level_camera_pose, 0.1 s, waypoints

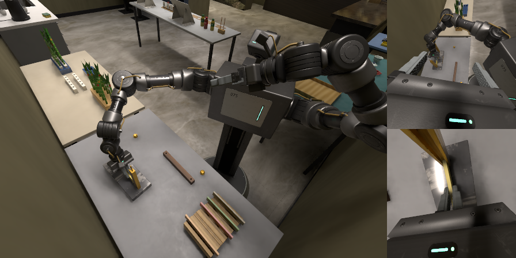R -289 879 463, 25 94 -23, -68 0 -74, 7. L 119 314 489, -70 57 44, 68 33 65, 110. Base. Camera 944, 4 74 67, 100 -6 0
R428720366525594477432500426007 L530579372430557544568533565110 B500500500

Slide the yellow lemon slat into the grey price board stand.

R428722366525594477432500426000 L530579372430556544568533566110 B500500501
